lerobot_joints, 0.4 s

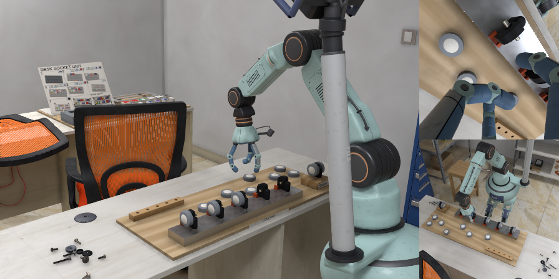R joints 6 27 94 1 61 -115, 449 -52 140, -20 2 -98, -31 95 8, 60, tips 0 24 114, 39 23 147, -39 22 147. Torso joints 214. Base. Camera -651 1129 748, 71 -64 -30, -67 -75 2
{"j1.pos": 6.2, "j2.pos": 26.7, "j3.pos": 94.4, "j4.pos": 0.8, "j5.pos": 60.7, "j6.pos": -115.4, "grip.pos": 42, "thumb_x.pos": 0.0, "thumb_y.pos": 23.6, "thumb_z.pos": 114.1, "index_x.pos": 39.0, "index_y.pos": 22.8, "index_z.pos": 146.9, "middle_x.pos": -39.3, "middle_y.pos": 22.2, "middle_z.pos": 146.7, "t1.pos": 214.3, "forward.pos": 0.0, "left.pos": 0.0, "turn_left.pos": 0.0}

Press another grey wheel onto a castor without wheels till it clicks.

{"j1.pos": 18.5, "j2.pos": 42.4, "j3.pos": 77.4, "j4.pos": 18.9, "j5.pos": 74.1, "j6.pos": -144.1, "grip.pos": 42, "thumb_x.pos": 0.0, "thumb_y.pos": 23.6, "thumb_z.pos": 111.1, "index_x.pos": 38.7, "index_y.pos": 22.7, "index_z.pos": 146.8, "middle_x.pos": -39.9, "middle_y.pos": 22.3, "middle_z.pos": 147.0, "t1.pos": 214.2, "forward.pos": -0.1, "left.pos": 0.0, "turn_left.pos": 0.0}
